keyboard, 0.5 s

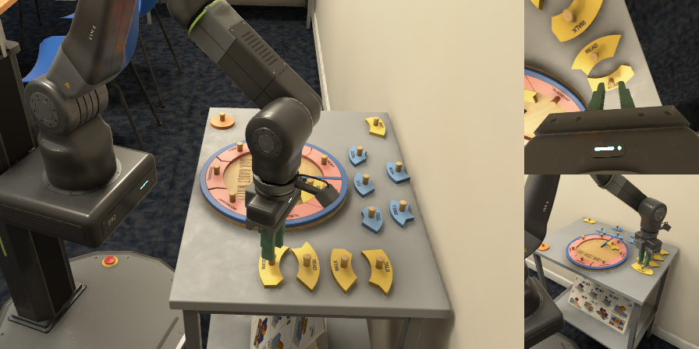R 29 631 671, -1 100 0, -43 0 -90, 24. Camera 681, 1 59 81, 100 -2 0

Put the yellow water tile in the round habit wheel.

> a1 f26 w1
